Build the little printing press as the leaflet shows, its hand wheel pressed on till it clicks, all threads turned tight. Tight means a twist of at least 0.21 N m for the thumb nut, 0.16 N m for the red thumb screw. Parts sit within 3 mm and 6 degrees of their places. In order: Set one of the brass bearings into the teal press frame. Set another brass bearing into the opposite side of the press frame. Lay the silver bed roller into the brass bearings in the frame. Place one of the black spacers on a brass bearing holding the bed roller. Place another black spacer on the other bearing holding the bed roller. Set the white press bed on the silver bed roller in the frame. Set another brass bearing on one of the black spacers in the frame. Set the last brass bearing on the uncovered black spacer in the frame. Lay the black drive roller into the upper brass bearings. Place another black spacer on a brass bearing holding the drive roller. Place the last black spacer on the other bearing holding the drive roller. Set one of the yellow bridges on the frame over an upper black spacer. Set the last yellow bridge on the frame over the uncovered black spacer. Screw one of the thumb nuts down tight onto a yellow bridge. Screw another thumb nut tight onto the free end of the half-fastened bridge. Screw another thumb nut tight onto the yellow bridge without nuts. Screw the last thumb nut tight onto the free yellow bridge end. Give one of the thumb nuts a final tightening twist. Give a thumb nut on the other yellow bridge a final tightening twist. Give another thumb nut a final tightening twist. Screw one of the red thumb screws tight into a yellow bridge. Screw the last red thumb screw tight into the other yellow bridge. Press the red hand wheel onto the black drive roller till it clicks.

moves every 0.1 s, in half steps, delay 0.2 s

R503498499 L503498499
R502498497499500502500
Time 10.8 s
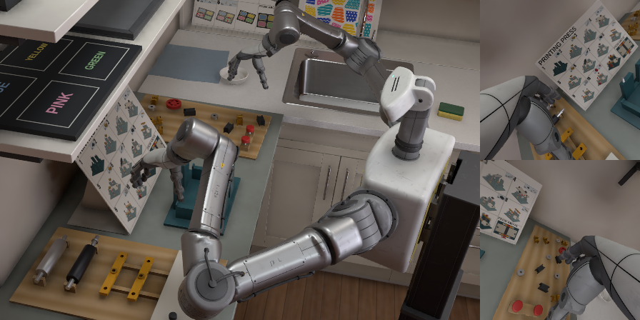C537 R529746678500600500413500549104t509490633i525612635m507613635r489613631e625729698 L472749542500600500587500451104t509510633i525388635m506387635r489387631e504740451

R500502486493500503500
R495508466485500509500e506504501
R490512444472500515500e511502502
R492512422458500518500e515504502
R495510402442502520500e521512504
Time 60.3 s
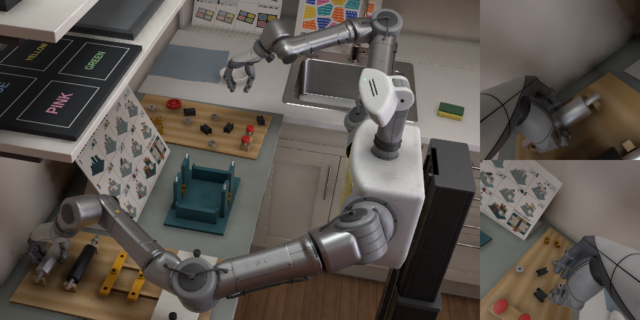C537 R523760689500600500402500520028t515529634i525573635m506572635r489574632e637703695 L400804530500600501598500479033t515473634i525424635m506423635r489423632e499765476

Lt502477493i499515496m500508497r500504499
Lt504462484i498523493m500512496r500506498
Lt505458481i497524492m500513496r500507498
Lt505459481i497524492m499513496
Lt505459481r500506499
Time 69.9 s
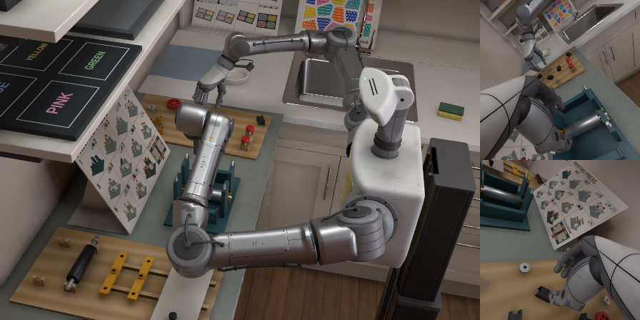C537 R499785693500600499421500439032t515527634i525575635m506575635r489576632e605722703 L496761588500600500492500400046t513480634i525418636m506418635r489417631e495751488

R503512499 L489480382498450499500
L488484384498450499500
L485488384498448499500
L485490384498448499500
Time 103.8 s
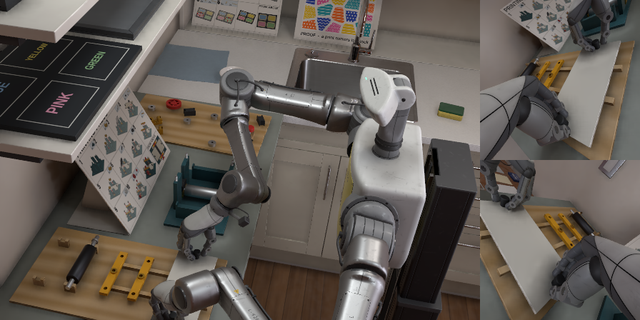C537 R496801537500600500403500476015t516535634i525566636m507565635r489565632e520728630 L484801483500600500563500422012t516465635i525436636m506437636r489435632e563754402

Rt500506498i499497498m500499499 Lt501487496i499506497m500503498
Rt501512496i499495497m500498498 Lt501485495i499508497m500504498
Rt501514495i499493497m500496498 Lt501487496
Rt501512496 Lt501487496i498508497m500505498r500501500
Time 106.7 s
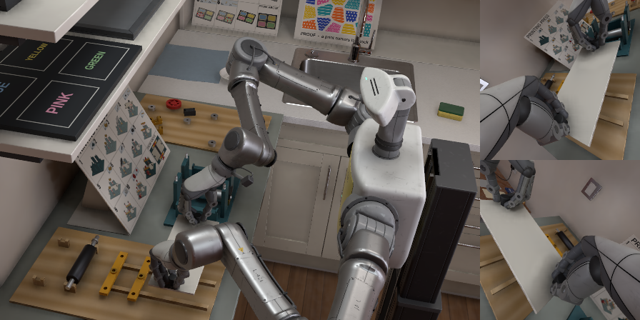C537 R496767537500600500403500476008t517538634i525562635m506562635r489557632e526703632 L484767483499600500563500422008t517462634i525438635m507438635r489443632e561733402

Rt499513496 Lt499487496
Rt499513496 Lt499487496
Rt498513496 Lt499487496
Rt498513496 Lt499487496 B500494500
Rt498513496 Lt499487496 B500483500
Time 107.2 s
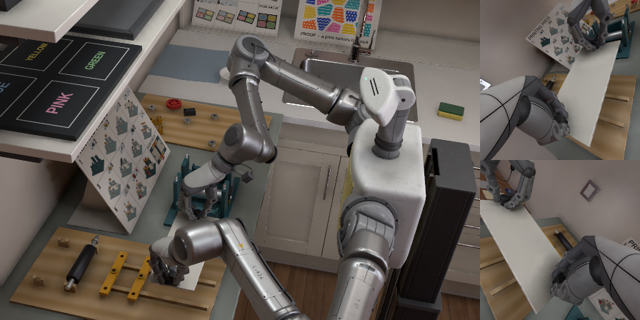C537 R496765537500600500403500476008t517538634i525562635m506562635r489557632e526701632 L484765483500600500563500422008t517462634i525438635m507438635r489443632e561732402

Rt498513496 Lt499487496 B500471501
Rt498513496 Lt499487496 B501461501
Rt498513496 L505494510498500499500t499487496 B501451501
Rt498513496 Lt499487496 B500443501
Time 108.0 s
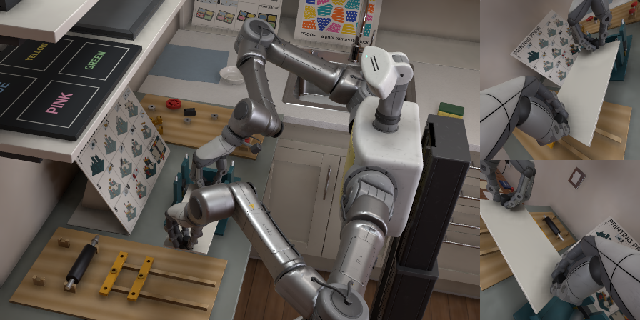C537 R502765569500600500403500475008t517538634i525562635m506562635r489557632e532701662 L491765515500600500563500422008t517462634i525438635m507438635r489443632e566732431

Rt497513496 Lt499487496 B501439501
Rt497513495 Lt499487496 B500444501
Rt497513495 Lt499487496 B500452501
Rt497513496 Lt498487496 B500462501
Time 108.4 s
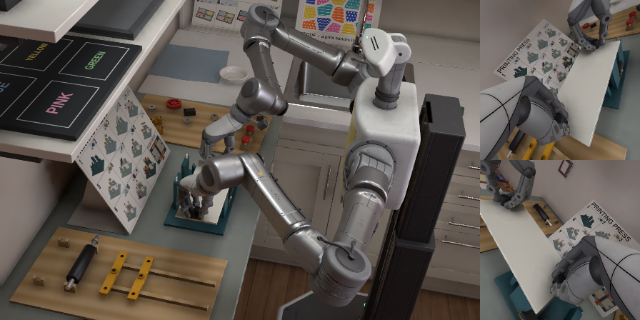C537 R507765596500600500403500475008t517538634i525562635m506562635r489557632e536701688 L496765542500600500563500423008t517462634i525438635m507438635r489443632e572732458

Rt497513496 Lt498487496 B500473500
Rt497513496 Lt498487496 B500485500
Rt497513496 Lt498487496
Rt497513496 Lt498487496
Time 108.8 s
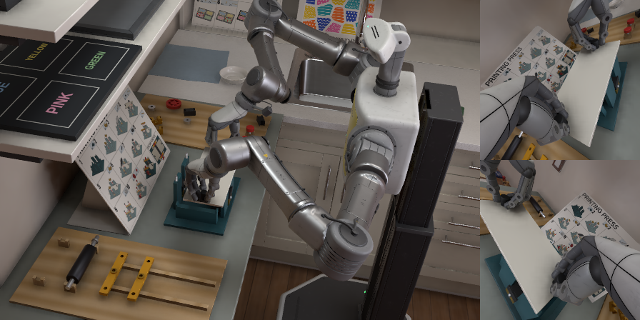C537 R510765610500600500403500475008t517538634i525562635m506562635r489557632e539701704 L499765556500600500563500423008t516462634i525438635m507438635r489443632e576732475

Rt497513496 Lt498487496
Rt497513496 Lt498487496m500504499
Rt496513496 Lt498487496
Rt496513496 Lt498487496
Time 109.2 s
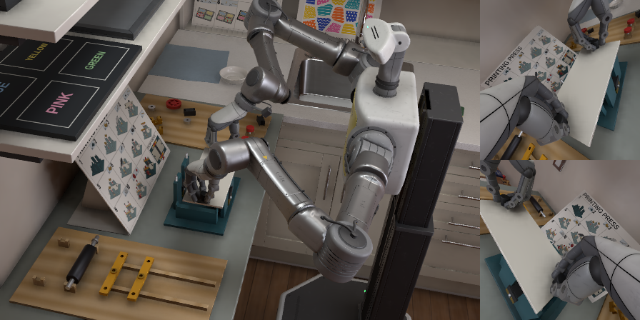C537 R510766609500600500403500475008t517538634i525562635m506562635r489557632e540701705 L499766555501600500563500423008t516462634i525438635m507438635r489443632e576732476

Rt496513495 Lt498487496
Rt496513495 Lt498487496
Rt496513496 Lt498487496
Rt496513496 Lt498487496
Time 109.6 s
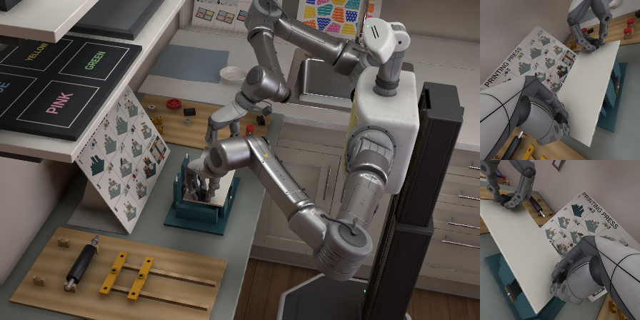C537 R510765610500600500403500475008t517538634i525562635m506562635r489557632e540701706 L499765556500600500563500423008t516462634i525438635m507438635r489443632e576732476

R502498508t496513496 L502498508t498487496i499507498
R497500519t496513496 L497500519t498487496
R489506540t496513496 L490504539t498487496
R479514563t496513496 L482512562t498487495
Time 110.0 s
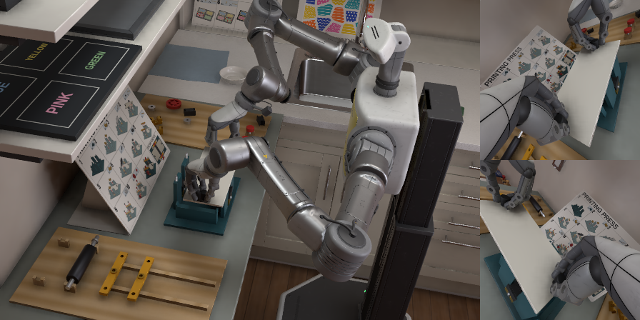C537 R510765611500600500403500475008t517538634i525562635m506562635r489557632e540702706 L499766557501600500563500423008t516462634i525438635m507438635r489443632e576732476

R474528578t495513496 L475524577t498487495
R475544577499498502500t495513495 L475542577499498502500t497487495
R483558558t495513495 L484558559t497487496
R495564527t495512495e497544517 L496566528t497487496
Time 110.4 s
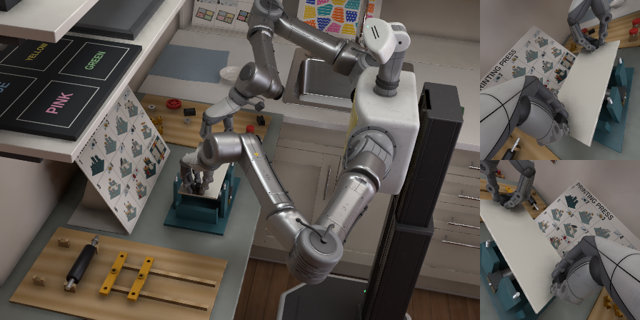C537 R505770624500600500403500475008t517539634i525562635m506563635r489557632e542706717 L494770570501600500564499423008t517462634i525438635m507438635r489443632e563741481

R502558504t495513496 L504560505502500501500t497487496
R505540496t495513496 L506542494t497487496
R504522500t495513496 L506522499t497487496
R502508504t495513496 Lt497487496
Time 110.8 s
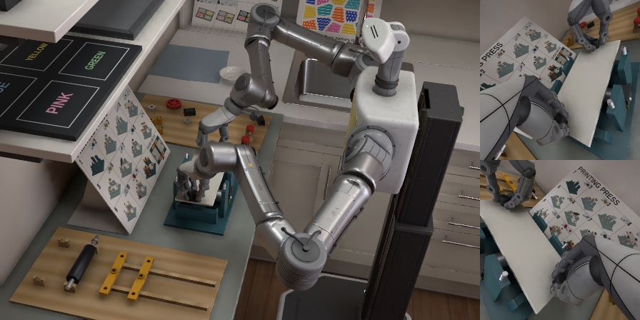C537 R503783629500600500403500474008t517538634i525562635m506562635r489557632e542715723 L492783575500600500564500423008t516462634i525438635m507438635r489443632e557752485

Rt495513496 Lt497487495
Rt495513496 Lt497487495
Rt495513495 Lt497487496
Rt495513495 L503498499t497487496
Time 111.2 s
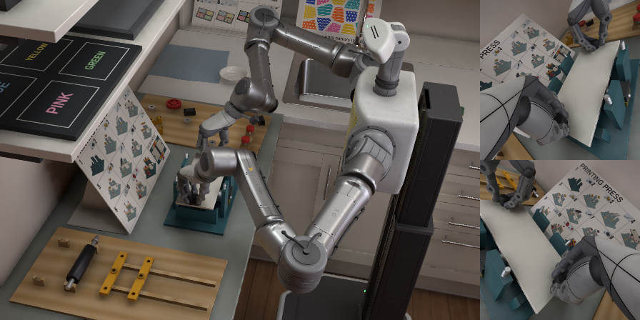C537 R503786629500600500403500474008t517538634i525562635m506563635r489557632e542718724 L492785575500600500564500423008t516462634i525438635m507438635r489443632e558753485

Rt495513495 Lt497487496
Rt495513496 L502498501t497487496
Rt495513496 Lt497487496
Rt495513496 L502498501t497487496
Rt495513496 Lt497487496
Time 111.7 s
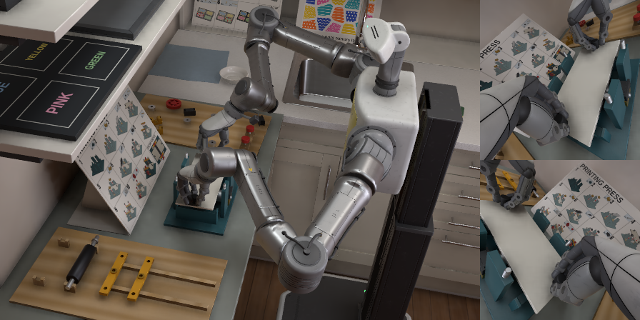C537 R503785629500600500403499474008t517538634i525562635m506563635r489557632e542718723 L492786575500600500564500423008t516462634i525438635m507438635r489443632e558753485

Rt495512496 L503498502t497487496
Rt495512496 Lt497487496
R505500503t495512496 L503500502t497487496
R506504501503502499500t495512496 L504504500t497487496
R509510501t495512496 L506512501t497487496
R507516500500502500500t495512495 L504516500501500498500t497488496
R506520501500502500500t495512495 L504518500t497488496
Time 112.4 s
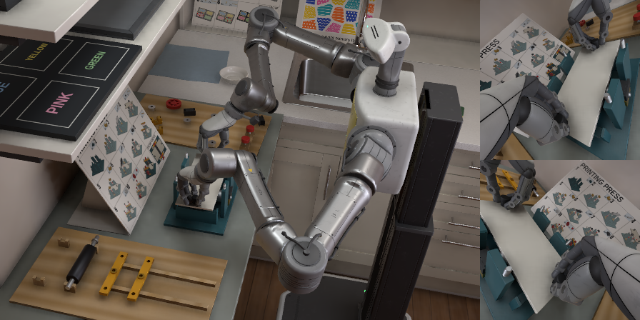C537 R503786629500600500403500474008t517538634i525562635m506563635r489557632e541718723 L492786575500600500564500423008t516462634i525438635m507438636r489443632e558754485

R503518502t495513496 L503516502t497488496
R503514502t495513496 L503514502t497488496
R503510502t495513496 L503510502t497488496
R503506502t495512496 L502504501t497488496
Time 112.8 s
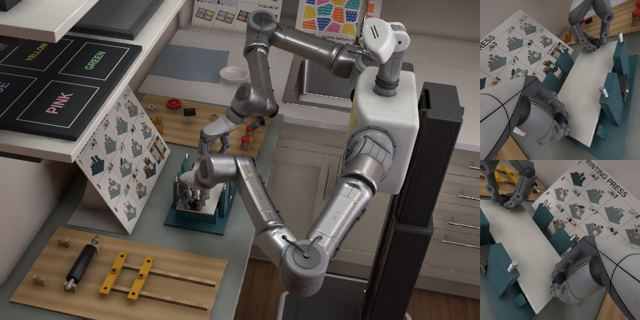C537 R504790629500600501403500476008t517538634i525562635m506562635r489557632e540721722 L493791575501600501564500423008t516462634i525438636m507438636r489443632e559756485

R503506502t495510497i499494498m500497499 L502502501t497488496
Rt498504499i500498499m500499499 Lt497488496
Rt500500499i500501500m500500499 L504498500t496488496
Rt500499500m500501500r500501500 Lt496488496
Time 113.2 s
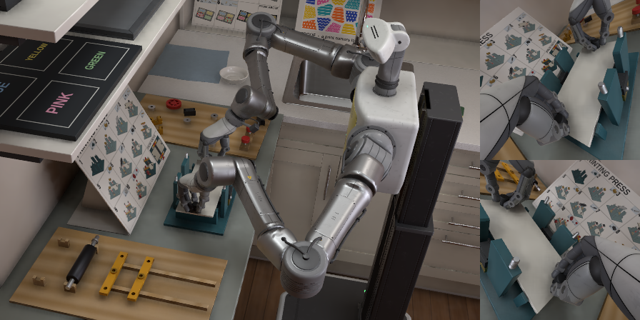C537 R504792629500600501403500476008t517538634i525562635m506563635r489557632e540723722 L493793575501600501564500423008t516462634i525438636m507438635r489443632e559757485

Rr500502500 Lt496488496
Rt500499500i500501500m500501500r500502500 Lt496488496
Rt500498500i500503500m500502500r500503500 Lt496488496
Rt499494500i500508500m500507500r500508500 Lt496488496
Rt498491500i500513499m500510499r500513500 Lt496488496
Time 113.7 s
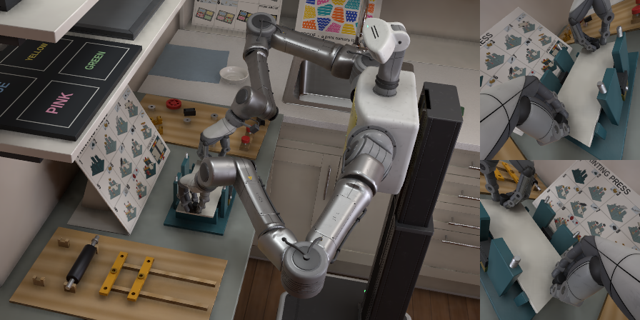C537 R504793629500600501403500476012t516537634i525564636m506565636r489559631e540723722 L493793575501600501564500423008t516462634i525438636m507438635r489443632e560757485

Rt499492500i499513499 Lt496488496
Rt499495500i499506500m500504500r500509500 Lt496488496
Ri500500501 Lt496488496
Ri500497501 Lt497490497i499506498
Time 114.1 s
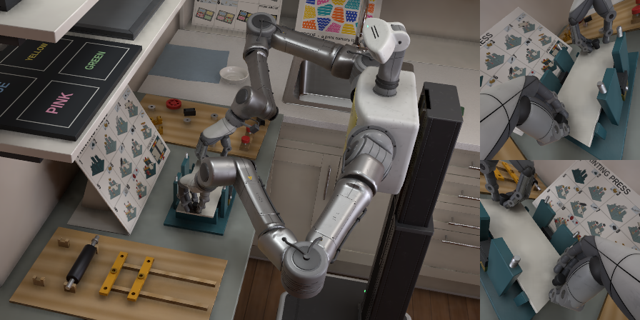C537 R504793629500600501403500476031t515528634i525577635m506574635r489571631e540723722 L493793575501600501564500423008t516462634i525438636m507438635r489443632e560757485

Lt499496499i500502499m500501499
Ri500498500 Lt500501500i500499500m500499500
Lr500499500
Lt500501500i500499500m500499500r500498500
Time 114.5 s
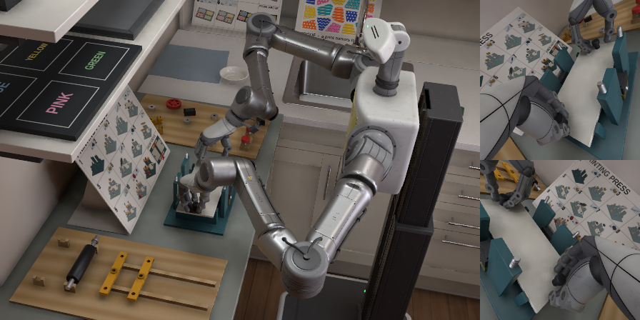C537 R504792629500600501403500476034t515526634i525576636m506576635r488576631e540723722 L493793575501600501564500423010t516463634i525437636m507437635r489443632e560757485

Lt500501500i500499500m500499500r500498500
Lt500503500i500497500m500497500r500497500
Lt499507500i499492500m500492500r500492500
Lt498510500i499488500m500487500r500487500
Lt499509500i500490500m500489500
Lt499505500i500495500m500495500r500490500
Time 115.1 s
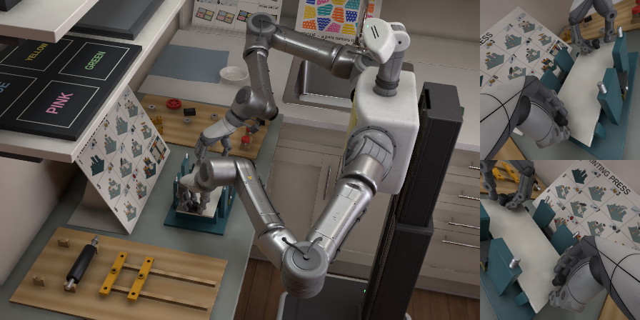C537 R504792629500600501403500476034t515526634i525575636m506576635r488576631e540723722 L493793575501600501564500423018t516467634i525433636m507433635r489438631e559757485

Lt500501500i500499500
Ri501500499 Li500501500m500501500
hold
hold
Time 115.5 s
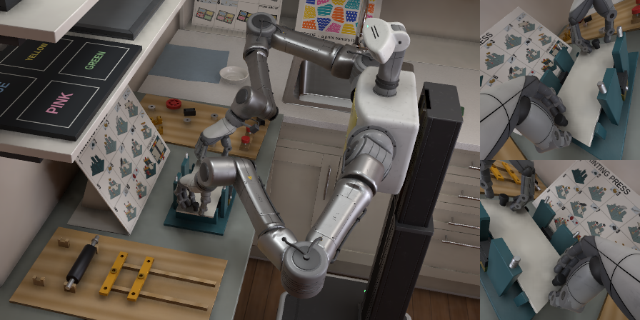C537 R504793629500600501403500476033t515526634i525575635m506576635r488576631e540723722 L493793575501600501564500423035t514475634i525424636m507424635r489424632e559757485

Ri499500500
Ri499500501
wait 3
L502498504
Ri500501500
hold
hold
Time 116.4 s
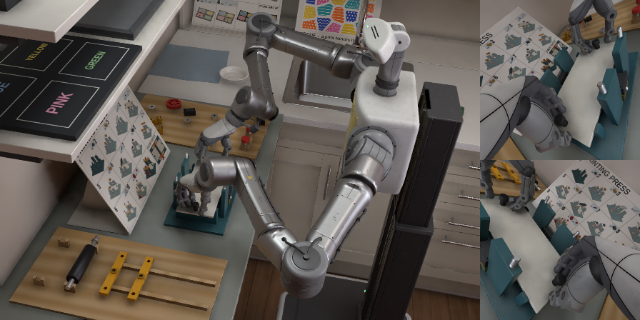C537 R504792629500600501403500476033t515526634i525575636m506576635r488576631e540723722 L493793575501600501564500423034t514475634i525424636m507425635r489424632e559757485

R502484501 L503482502
R502464501 L503464502
R503436502e510448499 L502434501
R504414500 L504412500
R504408500 L504406500
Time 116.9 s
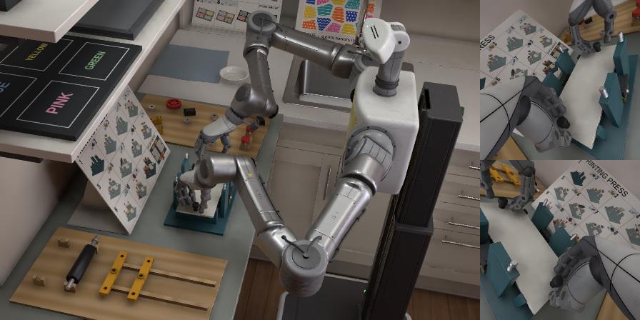C537 R504789629500600501403500476034t515526634i525576636m506576635r488576631e541721722 L493789575501600501564500423034t514475634i525424636m507425635r489424632e559756485

R504416500 L503416502
R502440501 L501440503
R500464500 L502462501
R502484501 L502482501
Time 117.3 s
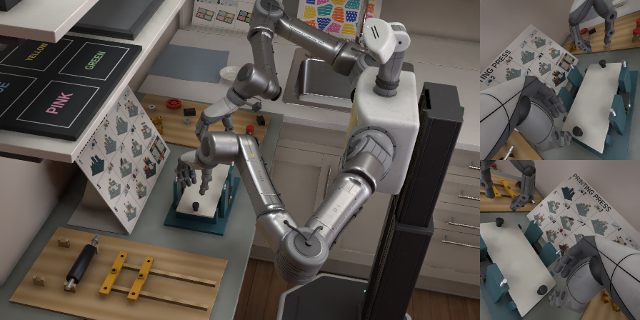C537 R504771629500600501403500476034t515526634i525576636m506576635r488576631e544707723 L493771575501600501564500423034t514475634i525424636m507425635r489424632e556746485

R503494502
hold
hold
hold
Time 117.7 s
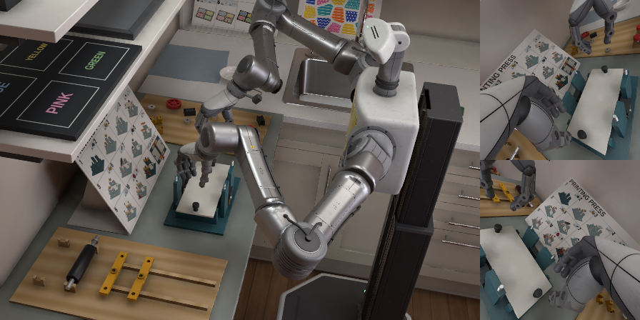C537 R504767629500600501403500476034t515526634i525576636m506576635r488576631e545704723 L493767575501600501564500423034t514475634i525424636m507425635r489424632e555743485

hold
B502503500
B506514500
B512528499
L496502491 B518541499
B521548499
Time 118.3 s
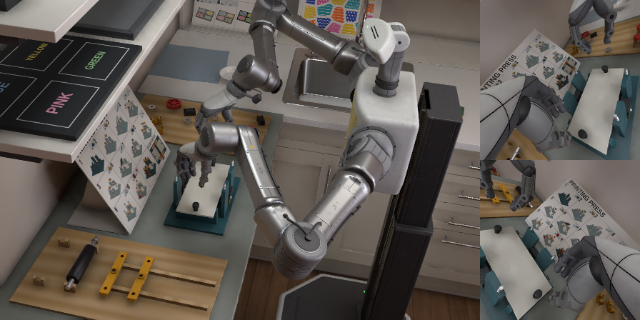C537 R504767628500600501403500476034t515526634i525576636m506576635r488576631e544704721 L493766575501600500564500423034t514475634i525424636m507425635r489424632e554743483

B522550499
B521546499
B517538499
B511525499
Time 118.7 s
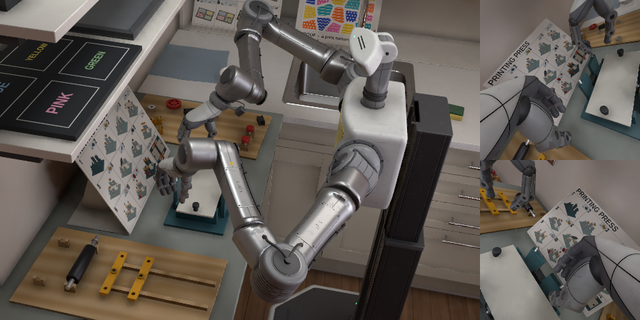C537 R490767609500600501403501476034t515526634i525576636m506576635r488576631e532705704 L479767555501600501564500423034t514475634i525424636m507425635r489424632e541743466

hold
hold
R508496510i500499500r500499500 B500500500
R506496513500496500500t500502500i500498500
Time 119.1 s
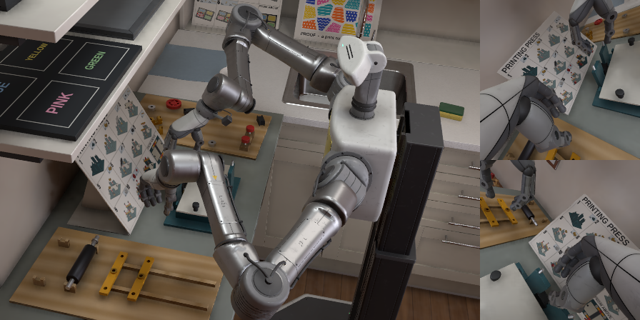C537 R483767599500600501403501476034t515526634i525576636m506576635r488576631e526704695 L471767546501600501564500423034t514475634i525424636m507425635r489424632e533743457

R503498521500490500500t500506499i500496499m500498500
R509500553500478500500t500501500i500499500m500499500
R518502584500466500500i500501500
R518506606498454499500
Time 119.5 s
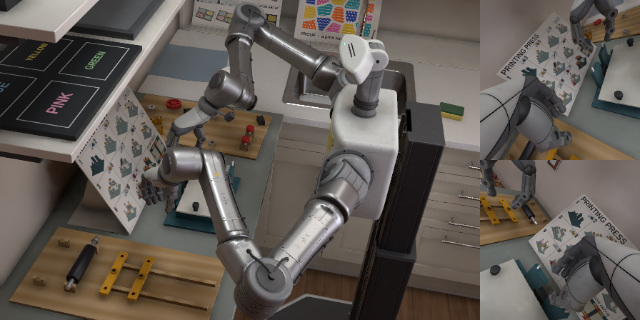C537 R484766602500600501403500474032t515527634i525575635m506575635r488575631e527705698 L472766547501600500563500423034t514475634i525424636m507425635r489424632e534743456

R512510612498448499500t500498500e587512602
R505512609498446499500
R497512607499444497500
R488512606499444497500
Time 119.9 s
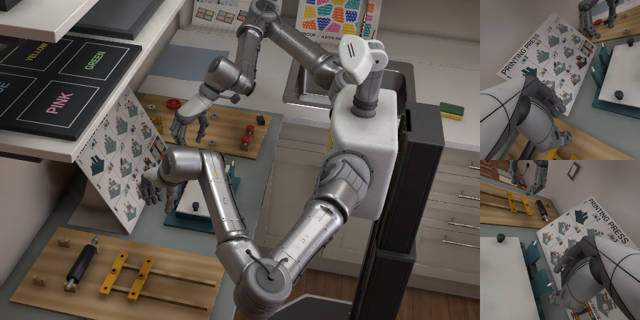C537 R487768623500600501417500445031t515527634i525575635m506574635r488575631e542708719 L472766547501600501563500423034t514475634i525424636m507425635r489424632e534743456

R483514605498444499500
R480514608500446500500
R473516606500446500500
R466518604498448499500
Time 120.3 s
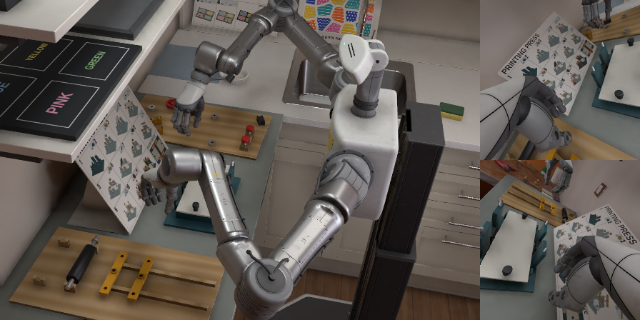C537 R484771646500600501446500416032t515526634i525575635m506574635r488575631e557709731 L472767546501600501564500423034t514475634i525424636m507425635r489424632e534743456

R459520599499450497500
R449524596501452498500
R440528592501456498500e435540461
R431534584503464499500
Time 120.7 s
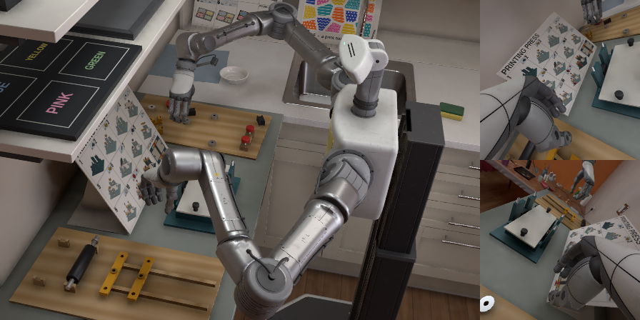C537 R478775665499600499477499403032t515526634i525575635m506574635r488575631e556719733 L472766547501600501564500423034t514475634i525424636m507425635r489424632e534743456

R429542571503472499500
R441550553503482499500
R455550533503490499500
R478540517
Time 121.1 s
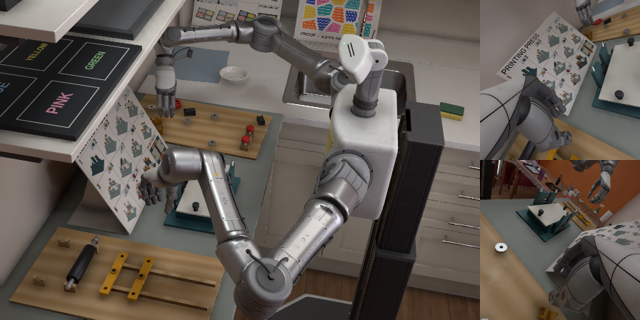C537 R462783686499600498509498400032t515526634i525575635m506574635r488575631e542728724 L472766547501600500564500423034t514475634i525424636m507425635r489424632e534743456

R494528506
R501512503
R503504499
hold
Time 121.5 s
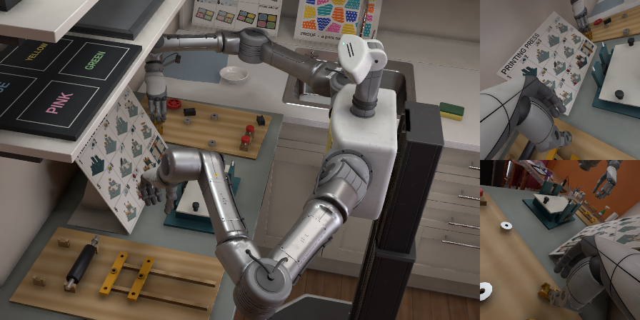C537 R456791691500600498514498401032t515526634i525575635m506574635r488575631e535734717 L472767547501600500564500423034t514475634i525424636m507425635r489424632e534743456

hold
hold
hold
hold
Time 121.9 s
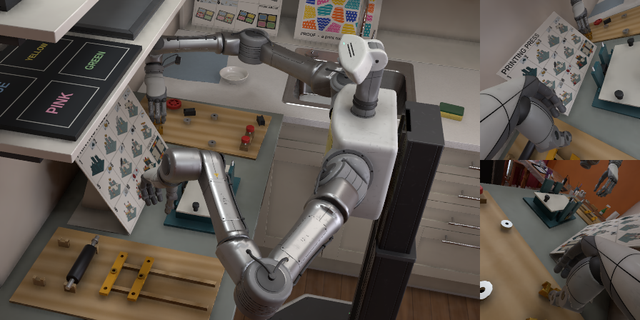C537 R455793691500600499514499401032t515526634i525575635m506574635r488575631e535734717 L472767546501600501564500423034t514475634i525424636m507425635r489424632e534743456

R504496500
hold
R503498499
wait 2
R501508498500498500500
R499520497
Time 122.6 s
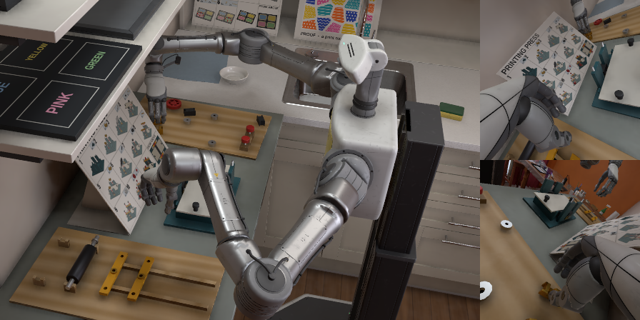C537 R456792691500600499514499401032t515526634i525575635m506574635r488575631e535734717 L472766547501600501564500423034t514475634i525424636m507425635r489424632e534743456

R498536499e483514482
R498548499503500499500
R500544500
R503536499
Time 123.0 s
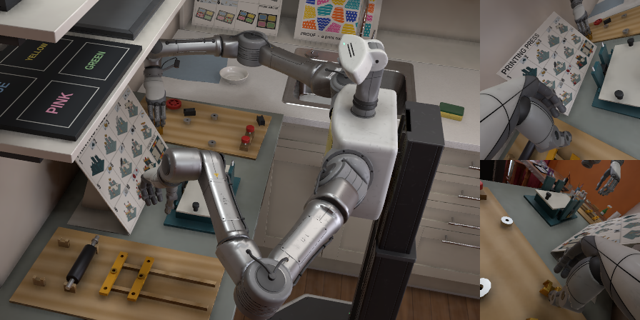C537 R455797690500600499515499401032t515526634i525575635m506574635r488575631e533736715 L472767547501600501564500423034t514475634i525424636m507425635r489424632e534743456

R504524500
R504514500
hold
hold
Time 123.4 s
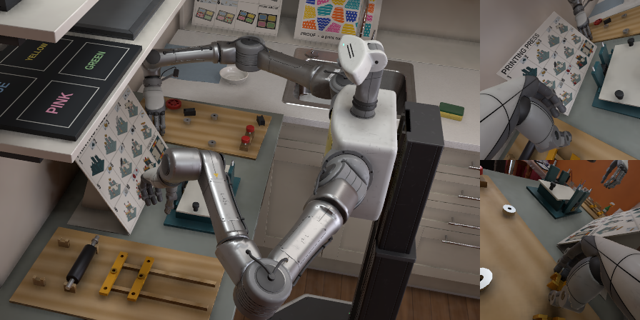C537 R454805690501600501515500401032t515526634i525575635m506574635r488575631e532740714 L472766547501600501564500423034t514475634i525424636m507425635r489424632e534743456

Rt500501500i500499500m500499500r500498500
Rt501504500i500496500m500495500r500495500
Rr500495500
Rt501503500i500495500m500495500r500495500
Rt500503500i500495500m500495500r500495500
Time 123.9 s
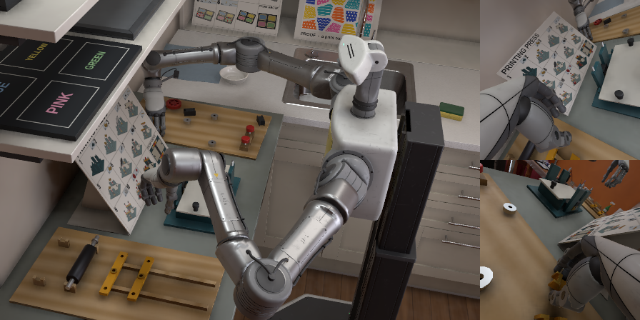C537 R455806690500600501515501401029t515528634i525574635m506573635r489573631e532740714 L472767546501600501564500423034t514475634i525424636m507425635r489424632e534743456

Ri500495500m500495500r500495500
Rt500503501i500495500m500495500r500494500
Rt500499500i500495500m500501500r500494500
Rt500505499i500497499m500499499r500498499
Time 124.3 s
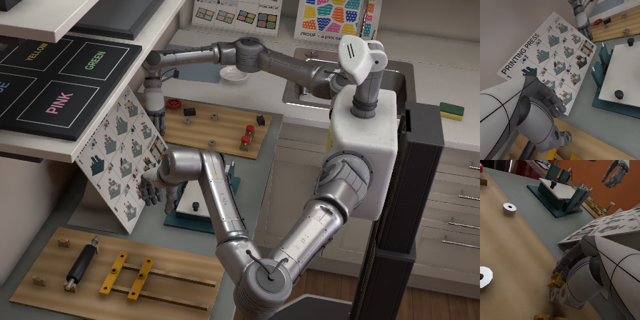C537 R455806690500600501515501401020t515531634i525568635m506567635r489566632e532740714 L472766546501600501564500423034t514475634i525424636m507425635r489424632e534743456

Rt502517495i499493497m500496498r500497499
Rt503528490i498488495m500492497r500496499
Rt503529489i498486494r500496499
Rt503528490i498485494m500492497r500495498
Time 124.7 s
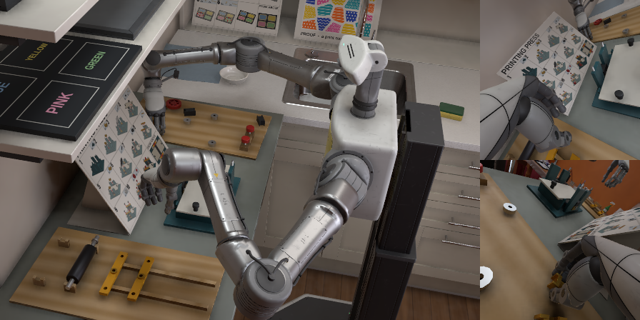C537 R455806690500600501515501401018t515531634i525565635m506565635r488563632e532740714 L472767546501600501564500423034t514475634i525424636m507425635r489424632e534743456

Rt503527490
Rt503527490
Rt503528490
Rt503528490
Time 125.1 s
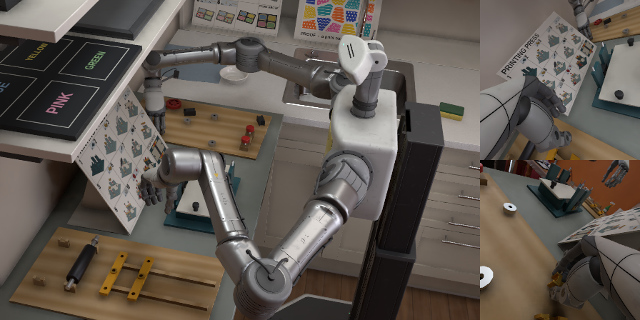C537 R455806690500600501515501401016t516533634i525565635m507564635r488563632e532740714 L472766547501600501564500423034t514475634i525424636m507425635r489424632e534743456

R502496501t503528490
R502482501t503528490
R506464499t503527490
R516432493t503527490
R526408485500504500500t502527490i498485495e523450524
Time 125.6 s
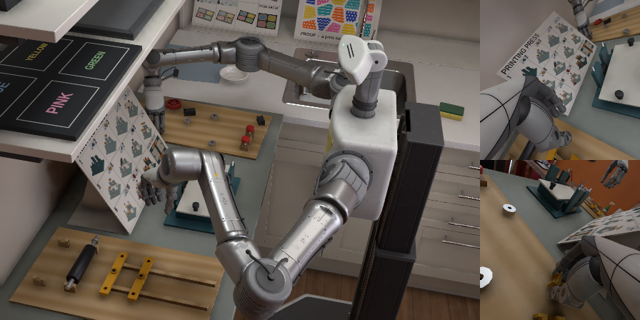C537 R454804690500600501515501401016t516533634i525565635m507564635r488563632e532740714 L472767547501600501564500423034t514475634i525424636m507425635r489424632e534743456

R547408466499514502500t502527490e550442548
R569422442499526502500t502527490
R576440425498540499500t502527490
R568450415498550499500t502528490
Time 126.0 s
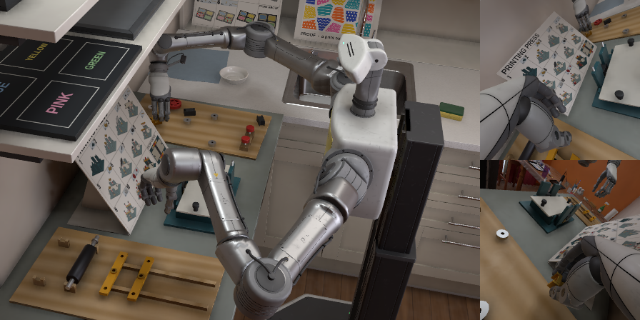C537 R461787685499600501508501400016t516533634i525565635m507564635r488563632e539730722 L472767546501600501563500423034t514475634i525424636m507425635r489424632e534743456

R555462409498558499500t502528490e556446528
R547468407497562501500t502527490
R539470404497564501500t502527489
R535472404497566501500t502527489
